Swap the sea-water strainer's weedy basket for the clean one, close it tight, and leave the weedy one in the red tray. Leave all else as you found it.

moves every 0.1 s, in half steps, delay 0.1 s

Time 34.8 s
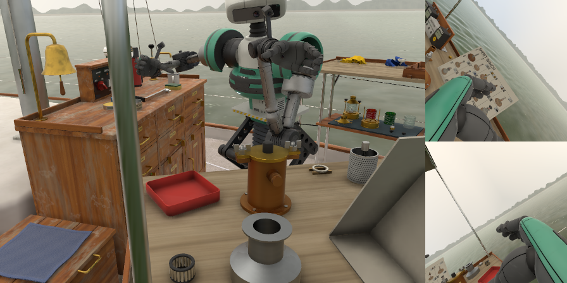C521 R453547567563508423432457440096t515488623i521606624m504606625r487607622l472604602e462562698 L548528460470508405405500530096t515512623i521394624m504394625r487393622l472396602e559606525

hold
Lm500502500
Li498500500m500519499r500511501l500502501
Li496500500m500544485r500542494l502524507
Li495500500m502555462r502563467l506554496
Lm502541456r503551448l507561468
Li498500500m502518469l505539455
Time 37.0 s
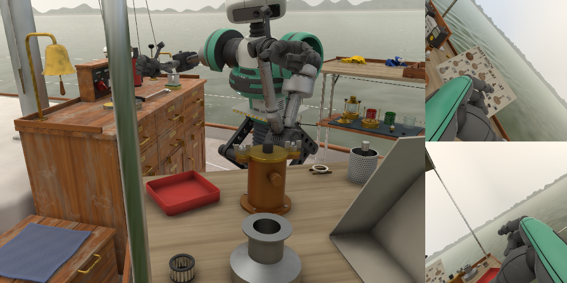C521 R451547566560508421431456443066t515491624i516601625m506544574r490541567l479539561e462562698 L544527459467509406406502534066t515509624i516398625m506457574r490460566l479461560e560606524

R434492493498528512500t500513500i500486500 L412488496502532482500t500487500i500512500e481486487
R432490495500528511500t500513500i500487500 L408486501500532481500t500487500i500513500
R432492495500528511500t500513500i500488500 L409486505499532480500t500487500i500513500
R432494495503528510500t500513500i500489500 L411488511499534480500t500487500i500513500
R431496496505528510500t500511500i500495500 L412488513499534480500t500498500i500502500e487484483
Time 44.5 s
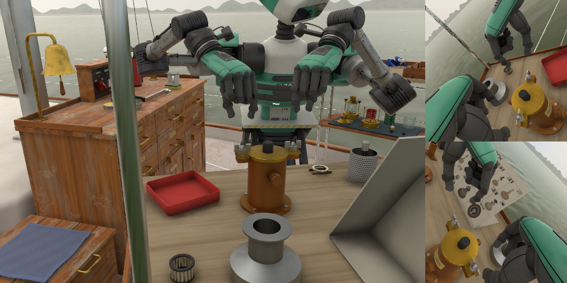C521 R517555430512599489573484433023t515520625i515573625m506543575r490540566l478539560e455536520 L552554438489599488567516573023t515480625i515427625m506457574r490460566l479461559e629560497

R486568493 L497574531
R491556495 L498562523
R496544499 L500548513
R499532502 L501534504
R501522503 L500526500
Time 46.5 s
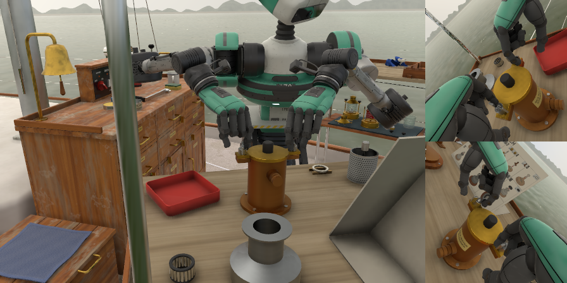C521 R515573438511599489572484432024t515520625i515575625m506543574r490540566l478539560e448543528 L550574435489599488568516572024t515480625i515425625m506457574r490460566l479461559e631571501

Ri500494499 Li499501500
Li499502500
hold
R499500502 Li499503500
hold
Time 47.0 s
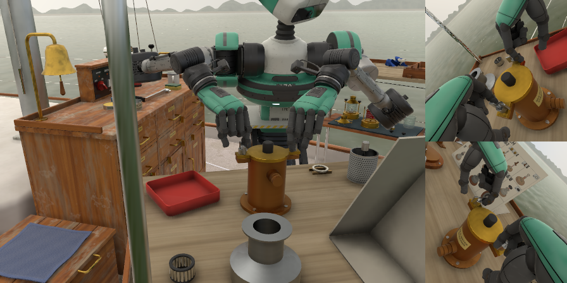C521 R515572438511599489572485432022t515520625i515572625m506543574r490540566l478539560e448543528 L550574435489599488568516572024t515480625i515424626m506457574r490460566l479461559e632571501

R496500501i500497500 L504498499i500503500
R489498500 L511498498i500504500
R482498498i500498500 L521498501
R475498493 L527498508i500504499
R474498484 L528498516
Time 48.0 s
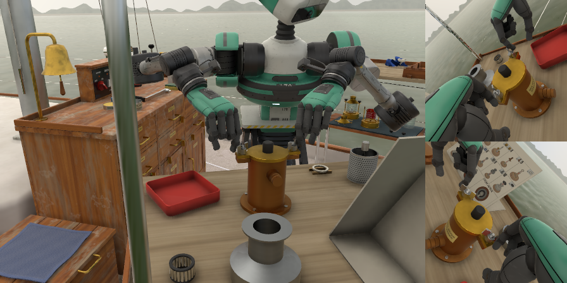C521 R510572431511599489572484432021t515520625i516568625m506543574r490540566l478539560e450544526 L556573441489599488567516572023t515480625i514427625m506457574r490460566l479461559e638574504

R532500488i498505501 L467500509
R535498502i499505500e507490492 L465498496i501501500
R531498513i500505500 L470500483
R523500523 L480500474i501497501
R513500530i500503500 L492502469i500495501
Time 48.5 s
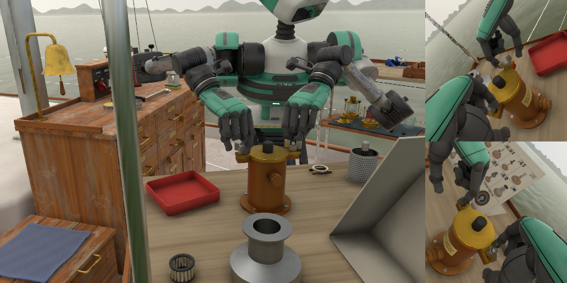C521 R517572431511599489572484432023t515520625i514574626m506543575r490540566l478539560e453543523 L548573441489599488567516572020t515480625i515433624m506457574r490460566l479461559e632573502

R501500532i501501500 L505502468i500493501
R492498529i501498499 L518500468i499492501
R481498523i502495499 L532498475i499494501
R474498514i501493499 L538498488i498496501
R469498504i501492500 L537500505i498499500
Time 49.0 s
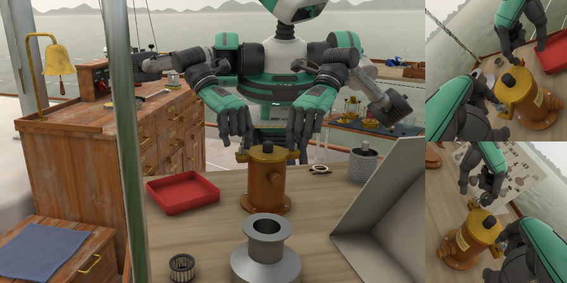C521 R515572438511599489572484432026t515520625i515579625m506543575r490540566l478539560e449543528 L551573434489599489568516572025t515480625i516424626m506457574r490460566l479461559e631571501

R469498493i501491500 L530498517
R470500478i500492499 L518498526i499504499
R480500472i499494499 L506500530i500506499
R493500468 L493500531i501507499
R503502467i498500500 L484500528i501508499
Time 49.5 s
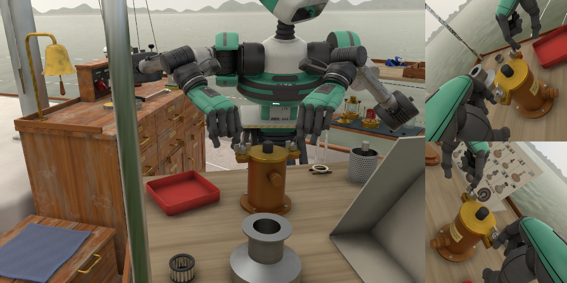C521 R509572434512599489572484433021t515520625i516569625m506543575r490540566l478539560e448543528 L556573440489599488567516572026t515480625i514422625m506457574r490460566l479461559e637574503

R516502472i499503501 L472500520
R525502479i499505501 L465500509i502506500e482490491
R529500489i499506501 L463500495
R533500501i499507501 L470500483i501501500
R531500515i499507501 L480502474
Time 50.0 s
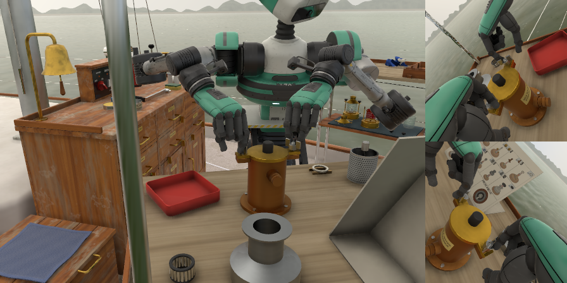C521 R514572429511599489572484432021t515520625i515570625m506543574r490540566l478539560e453543523 L549573442489599488567516572021t515480625i515432625m506457574r490460566l479461559e634573502

R523500525i500504500e493492508 L492502469i500496501
R511498529e484492520 L505502468i500494501
R500498530 L518500468i499491502
R489500526i501497500 L533500474i498491501
R480498520i502495500 L538498488i498496500
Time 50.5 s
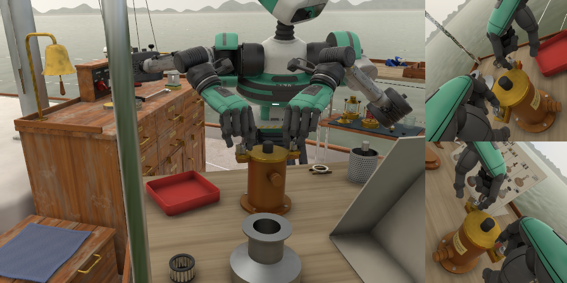C521 R517572436511599489572484432026t515520625i514579626m506543575r490540566l478539560e450542526 L549573435489599489568516572023t515480625i516427626m506457574r490460566l479461559e631571501

R472498513i502493500 L537498503i498498500
R469498504i501491499 L530498517
R468498488i501490499 L518498528i499504500
R472500477i500492499 L506498532i500506499
R483500471 L493500531i501507499
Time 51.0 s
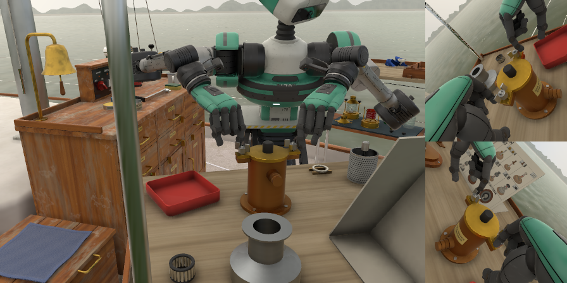C521 R511571437511599489572484432023t515520625i516572625m506543575r490540566l478539560e448543529 L557573438489599488567516572026t515480625i514421626m506457574r490460566l479461559e637573503

R494500468i499498499 L482500527i501508499
R505502468 L472500520
R516504472i498503500 L465500509i501505500
R526504480i498506501 L466500494i501503500
R531504492i497507502 L470502483i501501500
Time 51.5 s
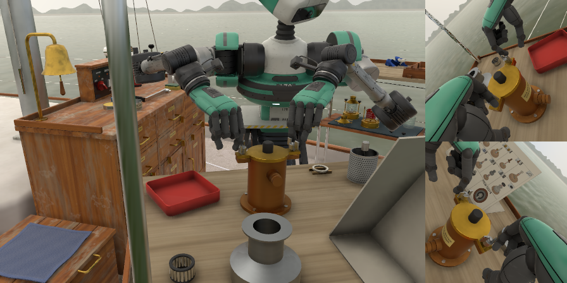C521 R512571430512599489572484432019t515520625i516566624m506543575r490540566l478539560e451543524 L551572443489599488567516572022t515480625i514430625m506457574r490460566l479461559e635573503

R533504503i498508502 L479502471
R530502517i499507501 L491502467i501497501
R522500527i500504500e491492512 L505502468i500495501
R510498531 L519500471i500493501
R497498531 L532498477i499495500
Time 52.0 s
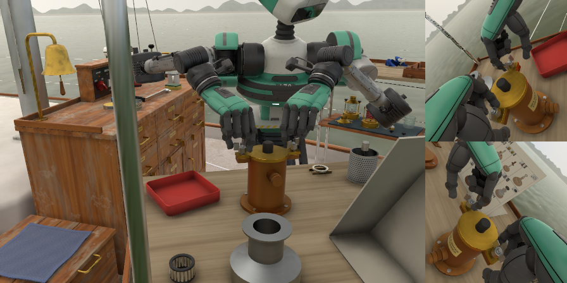C521 R517571433511599489572484432025t515520625i513577626m506543575r490540566l478539560e452543524 L548573436489599489568516572022t515480625i516429625m506457574r490460566l479461559e630571501

R486500527i501497500 L538500488
R478498520i502495500 L535500502i498499500
R471498511i502493500 L531498515i498502500
R467500499i501491499 L520498526
R469500487i500490499 L507498532i500505500
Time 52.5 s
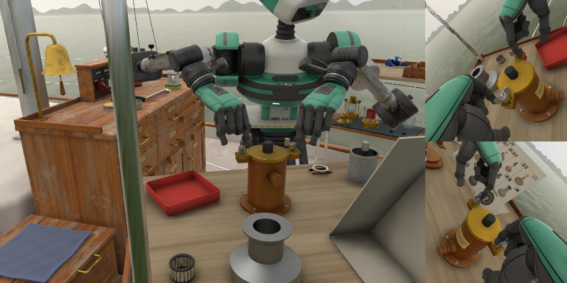C521 R513571438511599490572484433026t515520625i516579626m506543575r490540566l478539560e448543529 L556572436489599488567516572026t515480625i514421626m506457574r490460566l479461559e635572502

R473500473i499491499 L493500531i501507500
R484500469 L482500527i501507499
R495500466 L472500520i501507499
R509502469i498502500 L465500509i501505499
R522502474i498504500 L466500494
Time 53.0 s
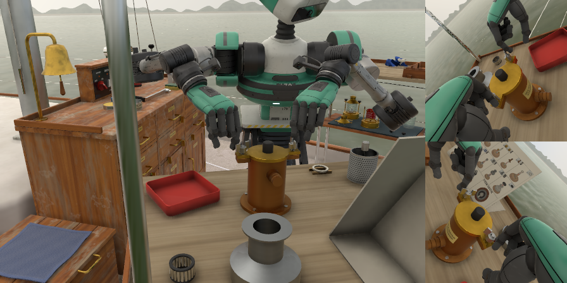C521 R510571432512599489572484433020t515520625i516567625m506543575r490540566l478539560e450543526 L553572443489599488567516572022t515480625i514429625m506457574r490460566l479461559e636573503

R529502483i498506500 L470502483
R532502494501500503500i498507500 L479502471503502499500i501499501
R531500507i499508501e505490493 L491502467503500497500i501496501
R529500521503500503500 L503502467503500497500i500495501
R518498526i500504501 L514500473i499495501
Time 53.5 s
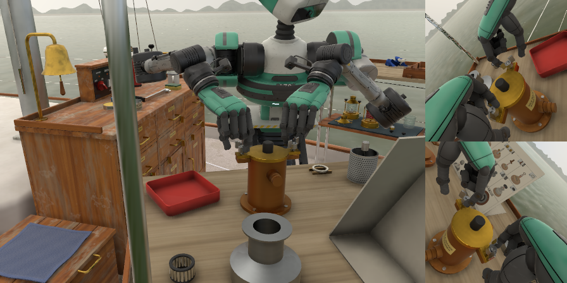C521 R516571430510599490572486432023t515520625i514574625m506543575r490540566l478539560e453542522 L547572438490599490568514572022t515480625i516430625m506457574r490460566l479461559e630571501

R508496524i501501500 L518494485501500498500i499497500
R503496520503500503500 L517496493501500496500
R505496517505500504500i501497500 L511496493504500495500i500500499
R505496504506498506500i500497500 L503498492506506494500i500501500
R505498485507496509500 L489498494507518492500
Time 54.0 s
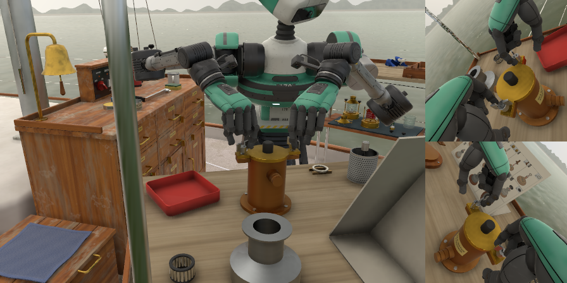C521 R518571436507599493572490431024t515520625i515576626m506543575r490540566l478539560e452541524 L552572434493600493568510572023t515480625i515426625m506457574r490460566l479461559e630568500

R505500470507494509500i500498500 L480500497508530490500
R504500465508494507500 L477500500508534490500
R504498472508494507500 L478498501505530493500
R501498485 L489498502501518496500
hold
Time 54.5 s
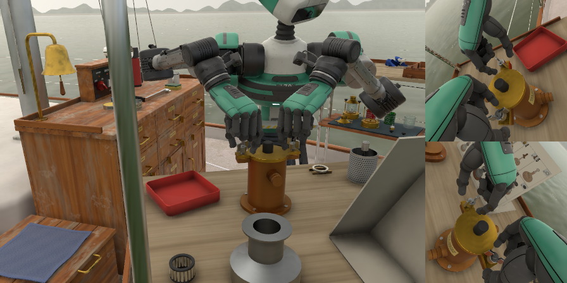C521 R519570429500600500576500435023t515520625i515574626m506543574r490540566l478539560e460539515 L547572434500600500585500553023t515480625i515427626m506457574r490460566l479461559e622562497

L500498500500500500500
L500498500
R500500500
Rt500505500i500495500 Lt500495500i500505500
Ri500494500
Rt500505500i500494500 L500500500t500495500i500506500
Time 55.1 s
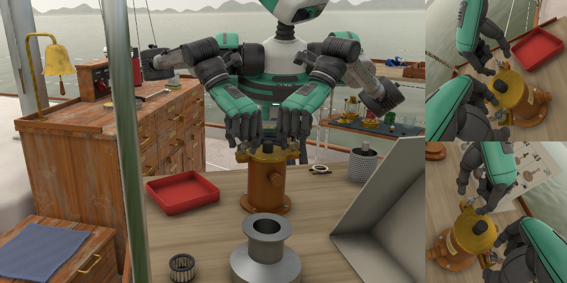C521 R519571429500600500576500435022t515521625i515573626m506543574r490540566l478539560e460539515 L547572434500600500585500552022t515479625i515427626m506457574r490460566l479461559e622561497

R500500500t500505500i500494500 Lt500495500i500506500
Rt500505500i500494500 Lt500495500i500506500
Rt500505500i500494500 Lt500495500i500506500
Rt500505500i501493500 Lt499495500i500506500
Rt500505500i501493500 Lt499496500i500506500
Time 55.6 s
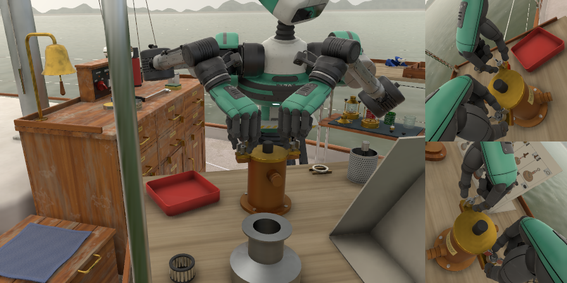C521 R519571429500600500576500435009t515529625i515564626m506543574r490540566l478539560e460539515 L547572434500600500585500552009t516471625i515437626m506457574r490460566l479461559e622561497

Rt500503500i500497500 Lt500495500i500501500
Rt501505498i501495498m500500499r500500499 Lt501497499i501505498r500500499
Rt501509497i501490496m500500497r500500497l501500497 L502500501t501492498i502510497m500500497r500500497l500500498
Rt501511497i502489496 Lt501490497i502513496l501500497
Rt501511497i502489497m500500497r500500497 Li502512496m500500497r500500497
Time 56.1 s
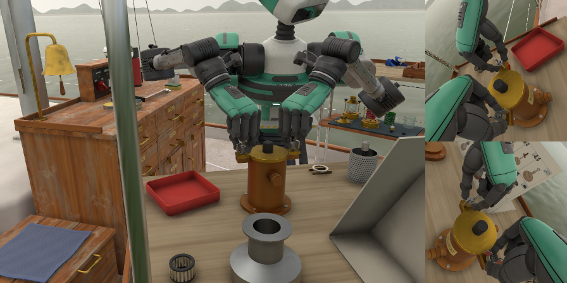C521 R519571429500600500576500435005t515532624i516560626m506544573r490540565l479539559e460539515 L547572434500600500585500552005t515468625i516439626m506457574r490460565l479461559e622561497

R499498502500498500500m500500497r500500497l501500498 L502500501500498500500m500500497r500500497l501499497
R502498501500494500500m500500497l501500498 L502500501500494500500m500500497r500500497
R502500501500490500500i501489496m500500497r500500497l500500498 L502500501500490500500t501492497i501509497m500500497r500500497l500500498
R502500501500486500500m500500497r500500497l500500498 L502500501500486500500t501491497i501510497m500500497r500500497l500500498
R501498503500484500500 L500500500500482500500i501511497m500500497l500500498
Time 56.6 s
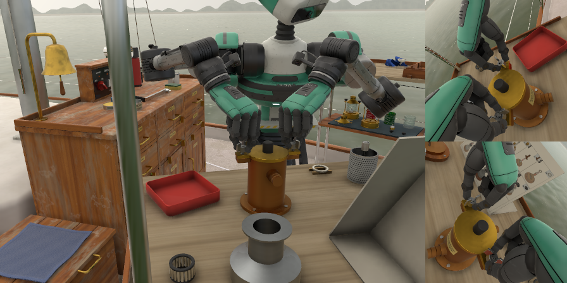C521 R519571429500600500578500438004t515532624i516560626m506544569r490540561l479539555e461540514 L547572434500600500583500556005t515468624i516439626m506456569r490460561l479460555e622562497

R502498501500482500500m500500497r500501497l500501498 L500498500500482500500m500500497r500499497l500499498
R502498501500480500500 L501498503500482500500m500500497l500499498e506496500
R500498500500480500500t500510497m500500497l500501498 L501498503500482500500
R499496502500482500500 L502498501500480500500m500499498r499499499l500499499
R501498503500482500500m500501498r500501499l500501499 L502498501500482500500t500494498i501508497m500499498
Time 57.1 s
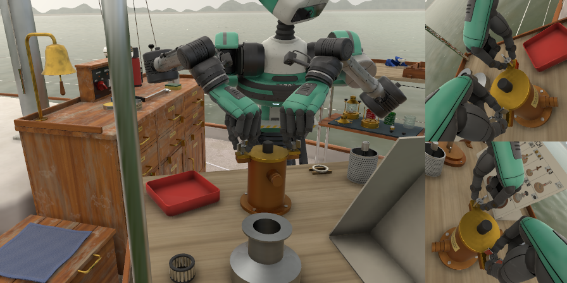C521 R519570429500600500588500452005t516532624i516560625m506544565r490541557l478540552e463540512 L547572434500600500573500569005t516468624i515440626m507456565r491459557l479459552e623562497

R502496501500484500500 L502496501500484500500t500497499i501506498m500499500r499498500
R500492500500488500500 L499492502500488500500t499497499m500500502r500499502l500501502
R499484502r499502499 L501484503m500501503r500500502
R499474502500498500500 L501472503500498500500m500501503r500501502l501501502
R502460501e508476496 L499460502r500501502
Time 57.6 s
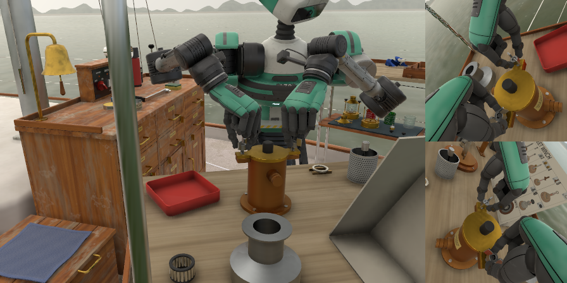C521 R519569429500600500593500463005t515532624i516560625m506545563r490542556l478541551e466540510 L547571434500600500564500577006t516468624i516439626m507456565r490458558l478459553e623561497

R498454510500504500500 L511456506r500500501
R488462538499518502500 L537464520500504500500i501505499l500500501
R479486565500526500500 L563486531500506500500m500500501
R475514580500526500500 L576516538t500495499
R475540582500522500500 L576542538500504500500t500494499i501507498
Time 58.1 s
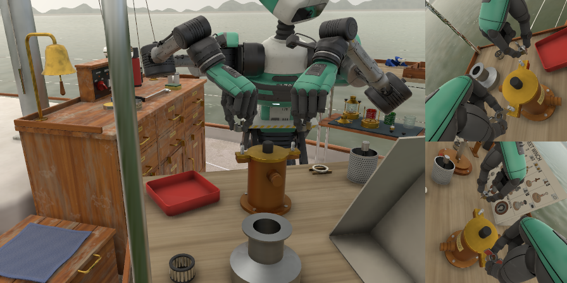C521 R516561436500600500588500453005t515532624i516560625m506545563r490543556l478541551e459537516 L554562437500600500565500576006t515469624i516440626m507456567r490458560l478460554e627560497

R475558576500518500500 L569562533t501493498i501508497m500500499r500500499l501500499
R478572567503516499500e453516572 L560576528503504499500t501492498i501509497m500499498
R484582556503514499500 L551584523t500493498i500507498m500500497r500499498l500499498
R488586545500512500500 L540588519500504500500t500495499i500504499m500500499l500499499
R490594535500512500500 L529594515r499500500
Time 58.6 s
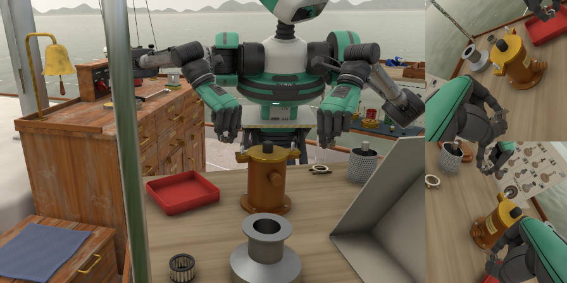C521 R510577454500600500579500439005t515532624i516560625m506545563r490543556l478541551e444542536 L571578445500600500567500574006t516469624i516440625m507456566r490458559l479459553e645573506

R492590523502510501500 L520590509m500500502r500501501l501501501
R495580513502508501500 L511578506503502499500r500501502l501501502
R497566508500506500500 L506562502
R499548504 L502546501
R499536502500502500500 L501534503e511508510
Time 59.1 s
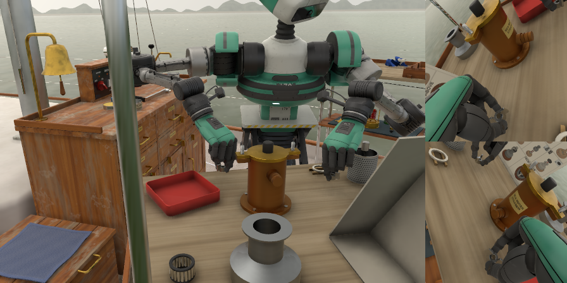C521 R508599460500600500574500432005t515532624i516560625m506545563r490543556l478541551e441547543 L575600448500600501569499573006t515469624i515440626m507456567r490459560l479460554e652583516

R500526500 L501526503
R500518500 L500518500
R500506500 L500508500
Li501505499
L500502500500500500500t500493498i501506498
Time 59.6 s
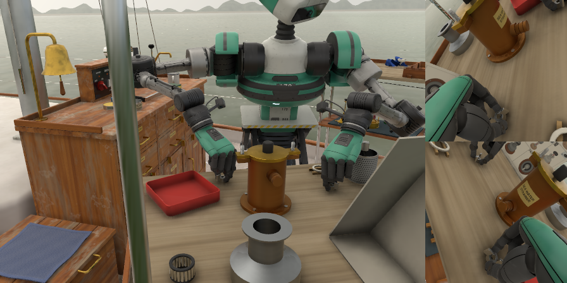C521 R508605460500600500573500432005t515532624i516559625m506545563r490543556l478541551e441549543 L576606448500600500569500573006t515469624i516440625m507456567r490459560l479460554e653585517

Li501507498m500500499r500500499l500499499
Rt501507498i501494498 Lt500495499i500504499l500500499
Rt500501500i500499500 Lt500499500i500501500m499500500r500499500l500501500
R500500500t500499500i500501500 L500500500t500501500i500499500m500500501r500500501l500500501
R500498500t500499500i500502500 Lt500502500i500498500
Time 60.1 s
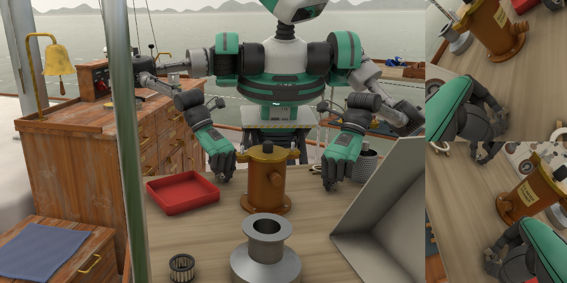C521 R508605460500600500573500432006t516531624i516560625m506545563r490543556l478541551e441549543 L576606448500600500569500573006t515469624i516440626m507456566r490458559l478460554e653585517

R500494500t500499500i500503500 L500494500t500502500i500497500
R500482500t500498500i500503500 L500482500t500503500i499496500
R500464500t500496500i500505500m500499503r500498502l500499502 L500466500498502499500t500507500i499491500m500500502r500501501l500500501
R500444500497498501500i499505500m500498504r500499504l501497503e500484500 L497448501498504499500t500512500i499487500m500501503r500501503l501501503
R499432497496496501500t500498500m500499507r500498507l501498505e500478500 L496430501496508501500t500515500i500484500m500502504r500502503l501502503
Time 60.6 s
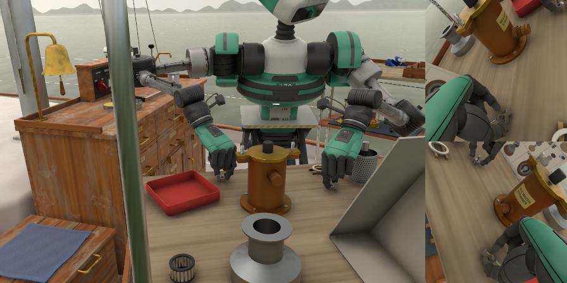C521 R508601460500600500573500432011t515528625i516564625m506545564r490543556l478541551e441548543 L576603448500600500569500572013t515474625i515435626m507456568r490459561l478460555e653583516

R498428495495494502500l501499503 L492414499492516499500t500514500i500486500m499501504r500501503l501501503
R497428490494492504500m500500503r500500504l500500502 L484406496491522497500t500509500m499500504r500500502l500500502
R495428485492490504500m500500502r500500502l500500502 L476404491491526497500t500504500r500500502
R490432480490488503500m500500502r500500502 L464408487491528497500l500500501
R488436474490488503500m500500502r500500502l501500502 L453418483488530498500i500499500r500500501
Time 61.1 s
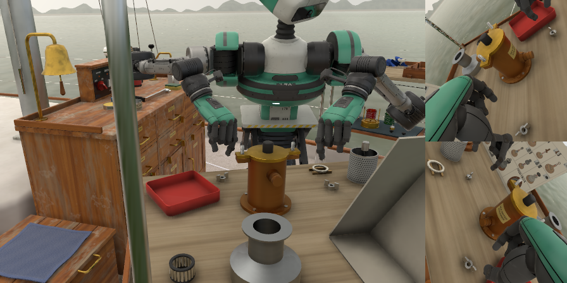C521 R507583458497600495577498436015t515526625i515568625m506543570r490541563l478539557e441543542 L572581447501600493579503561039t515491625i515417626m506457574r490460565l479461559e649574509

R484438467490488503500m500500502r500500502l501500502 L443430482486532497500
R483446460490486505500m500500502r500499501 L435444479486532497500
R479454452489484507500r500499501 L432456476486532497500
R475464446487484506500m500501502 L429468472486532497500
R473474444487484506500e518490468 L427478472486532497500
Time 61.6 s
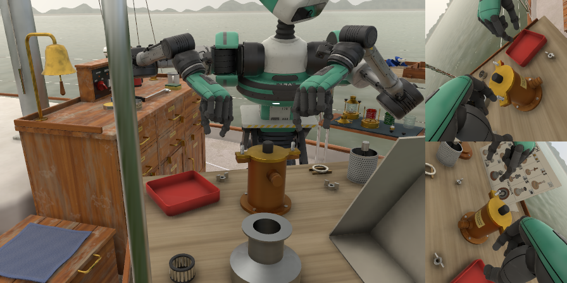C521 R503568448495599485585496447014t515526625i515568625m507543573r490540566l479539559e444541536 L557563441501598482594506535039t515491625i515416626m506457574r490460566l479461559e635563499

R473482444487484506500e518490468 L428486474486532497500
R477486447487484506500 L432492478485532499500
R477494451487486506500 L440498478485532499500
R482494462488488504500 L452494481486526497500
R490500481 L476498491492514499500
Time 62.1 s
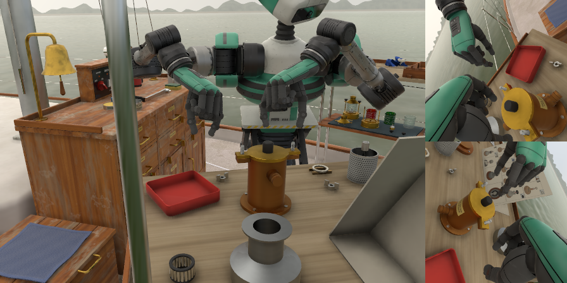C521 R497563433493596473592495460015t515526625i515568625m507544574r490540566l479539559e449540528 L539560433496595470600506505039t515491625i515416626m506457574r490460566l479461559e618554495

R499500497497498501500
hold
R502498501
L500500500
hold
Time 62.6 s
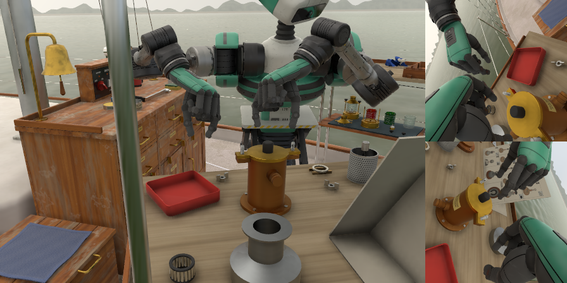C521 R496563430493595470593495463015t515526625i515568625m507544574r490540566l479539559e450540527 L536560432494594467600505498039t515491625i515416626m506457574r490460566l479461559e615553495

Lt500501500i501498500m500500502
Lt500507501i503491501m499497518
Lt500515500i505487501m499480539
Lt500518498i506482498m500448546
Lt500514498m501446532
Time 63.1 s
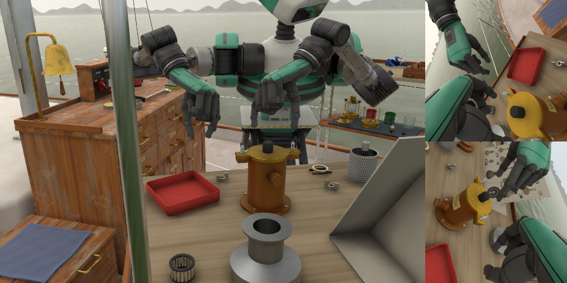C521 R495563430493595470593495463015t515526625i515568625m507544574r490540566l479539559e450540527 L536560432494594467600505499053t515498625i518407627m505454594r490460566l479461559e615553495

Li504493498m501458511
Lm501480500
hold
hold
hold
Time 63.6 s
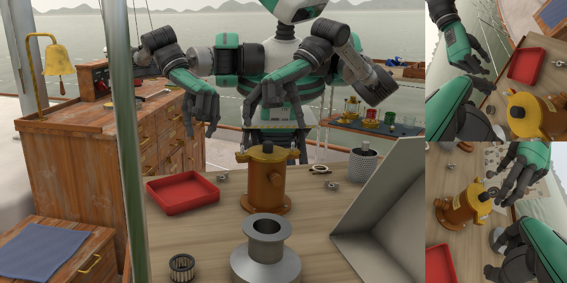C521 R495563430493595470593495463015t515526625i515568625m507544574r490540566l479539559e450540527 L536560432494594467600505499096t515512623i524394624m506394625r490460566l479461559e615553495

Rt500499500i500502501
Rt500491501i500511502m499501511
Rt500478502i504524502m498510532
Rt500468499i504528499m498538546
Rt500471497i507525497m498557538
Ri506515497m502550518
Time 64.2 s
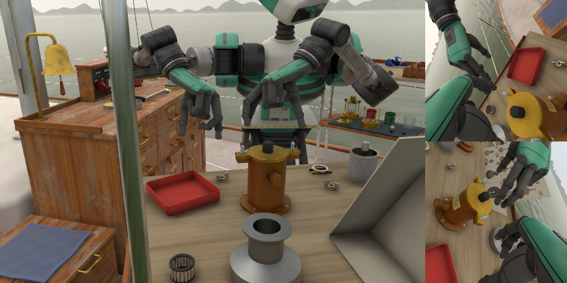C521 R495563430493595470593495463065t515500626i518595627m504565617r490540566l479539559e450540527 L536560432494594467600505499096t515512623i524394624m506394625r490460566l479461559e615553495

Rm502528502
Rm502511499
hold
hold
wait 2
Rt500501500i500499500m500499500 L491520501t500495501i500503501m500502500
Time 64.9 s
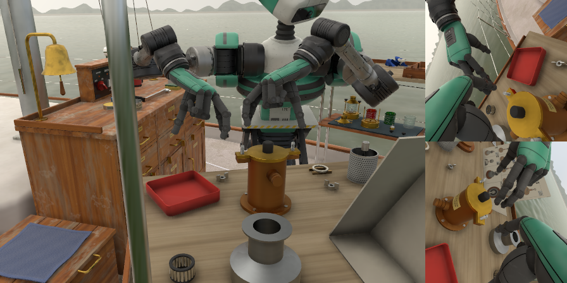C521 R495563430493595470593495463096t515488623i523604625m506606625r490540566l479539559e450540527 L536560432494594467600505499096t515512623i524394624m506394625r490460566l479461559e615553495

Rt500506501i500494500m500493500 L482542502t500489501i500511501m500507500
Rt500511501i500489500m500488500 L482548502t500484501i500515501m500513500
Rt500515501m500488500 L491540501t500487500i500512500m500513500
Rt500513500i500490499m500488500 L497534501t500488500i500511500m500512500
Rt500512500i500488500m500488500 L502526501t500487500i500512500m500512500
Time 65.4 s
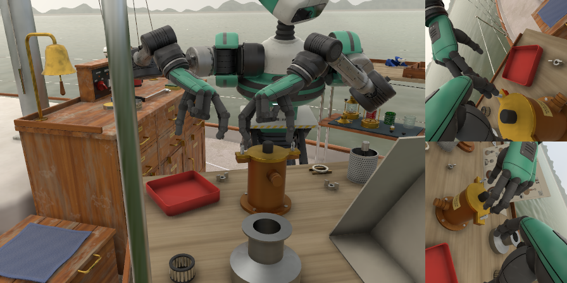C521 R495563430493595470593495463080t515499624i523593625m506595625r490540566l479539559e450540527 L532568432494594467600505499074t515497624i524409625m506406625r490460566l479461559e615558496

Rt500513500i500487500m500488500 L502514501t500485500i500512500m500512500
Rt500513500i500487500m500488500 Lt500487500i500512500m500512500
Rt500511500i500488500m500488500 Li500505500m500512500
Rt500509500i500488500m500488500 Lt500498500i500505500m500505500
Rt500509500i500493500m500488500 Lt500499500i500503500m500505500
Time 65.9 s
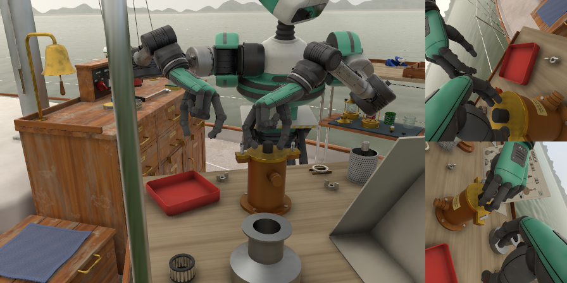C521 R495563430493595470593495463042t515518624i523574625m506577625r490540566l479539559e450540527 L533572432494594467600505499038t515478624i523426625m506424625r490460566l479461559e615560496

Rt500508500i500495500m500495500 Lt500496499i500504499m500502499
Rt500503500i500497500m500496500 Lt501489498i500506499m500505499r500500497l500500498
Rt500499500i501500500m500499500 Lt500497500i500505500m500504500r500499500l501500500
Rt500505498i500497499m500495498r500500499 Lt500499501i500503501r500500501l500500501
Rt500502500i500499500m500499500r500501500 Lt499500501i500503501m500503501
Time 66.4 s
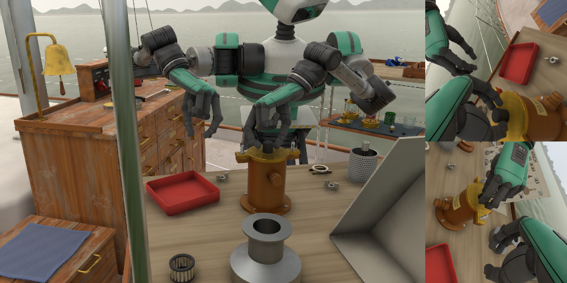C521 R495563430493595470593495463024t515526624i524565625m506566625r490540566l479539559e450540527 L533572432494594467600505499024t516471623i524433625m506431624r490460564l479461558e615560496

Rt501507499i499497500m500497499r500500499 Lt500497500i500505500m500504500
Rt501513496i499494498m500495498r500500497l500500498 Lt500496500i500506500m500504500
Rt500499500i500501500m500501500r500499500l500500501 Lt500496500i500506500m500505500
Rr500500501l500500501 Lt500501500i500501499m500504500
Rt499492503m500504502 Lt500498499i500503499m500501500
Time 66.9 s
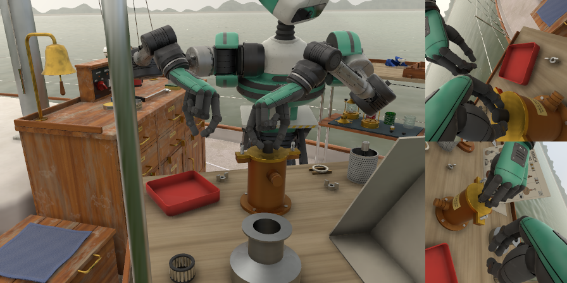C521 R495563430493595470593495463009t516537622i523561624m506561623r490540564l479539558e450540527 L533572432494594467600505499019t515471625i524438626m506436625r490460566l478461560e615560496

Lt501488497i499507498m500504498r500499498l501500498
Lt502480494i498510497m500507496r500500497l501500497
Lt502483495i498509497m500506497r500500497
Lm500507497r500500497l501500497
Li499509497r500500497
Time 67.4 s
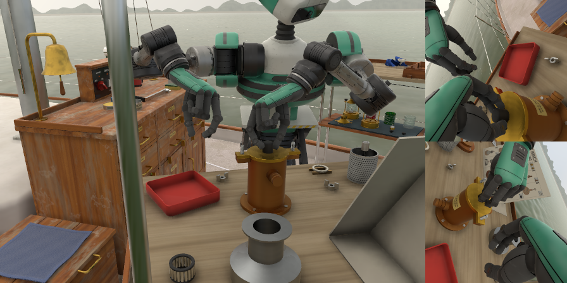C521 R495563430493595470593495463021t515529625i523565625m506565625r490540566l479539560e450540527 L533572432494594467600505499016t515469624i524439625m506437625r490460563l479461557e615560496

L500498500r500500497l501500498
L500496500r500500497l500500498
L499492502
L499486502i498509497r500499497l500500498
L499476502t502482494i498510497m499508497l500499498
